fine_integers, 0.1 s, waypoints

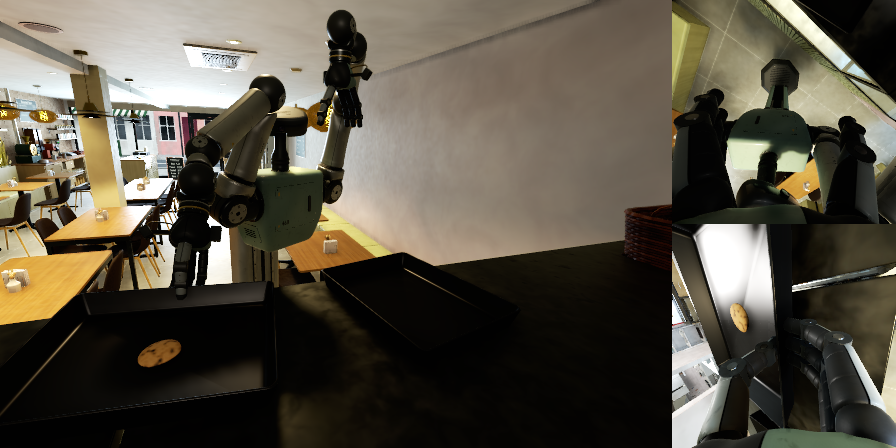R 366 -531 66, 42 -44 -80, -63 49 -60, 0, tips 0 -9 145, 23 8 146, 0 8 146, -23 8 146. L 335 -36 392, 0 0 -100, 0 -100 0, 126, tips 0 76 145, 23 -74 147, 0 -74 147, -23 -74 147. Camera 916 -780 362, -59 76 -28, 78 62 3
36553,-53058,6633,-11998,25287,-8930,0,0,-895,14484,2303,795,14558,0,799,14559,-2303,804,14558,33526,-3583,39157,-31400,5,30,12610,0,7575,14485,2303,-7409,14652,0,-7409,14653,-2303,-7409,14653

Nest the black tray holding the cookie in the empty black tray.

37328,-52446,7633,-13604,23750,-8905,0,0,2160,12474,2303,-627,13888,0,-621,13889,-2303,-617,13889,33479,-3522,39133,-31412,7,15,12610,0,7576,14485,2303,-7410,14652,0,-7409,14652,-2303,-7409,14652
